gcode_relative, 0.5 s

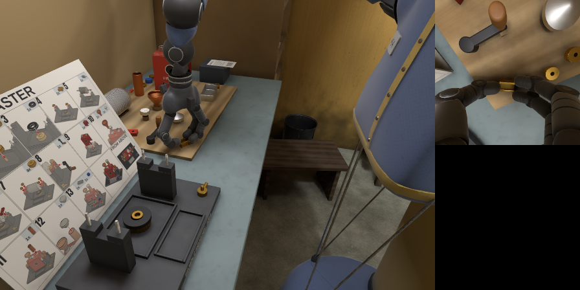R 635 -38 821, -1 0 -100, -60 -80 1, 22, tips 0 -24 159, 15 21 161, -15 20 161. Camera 420 673 1293, 13 -83 -55, -98 -18 3

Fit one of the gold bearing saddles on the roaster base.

G91 G1 X0.0 Y0.1 Z2.1 A0.0 B0.0 C0.0 S6.6
M100 (thumb) 0.0 4.8 -1.7
M100 (index) 0.0 -3.7 -2.0
M100 (middle) 0.0 -0.4 -2.1
